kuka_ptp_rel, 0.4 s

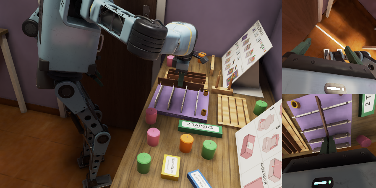R joints 86 78 -90 117 -102 76 78, 367 -399 915, 1 1 -100, -60 -80 -1, 3. L joints -36 8 -10 109 0 -25 3, 138 196 638, 52 -16 -84, -18 -98 7, 110. Torso joints 491. Base. Camera -141 -1168 1447, 32 77 -55, 93 -37 3

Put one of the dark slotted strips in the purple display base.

R: PTP_REL {A1 -3.16, A2 9.33, A3 -0.84, A4 1.47, A5 -0.05, A6 -4.46, A7 -6.84}
R: GRIP(0.2)
L: PTP_REL {A1 0.06, A2 0.02, A3 -0.01, A4 -0.01, A5 0.03, A6 -0.07, A7 0.01}
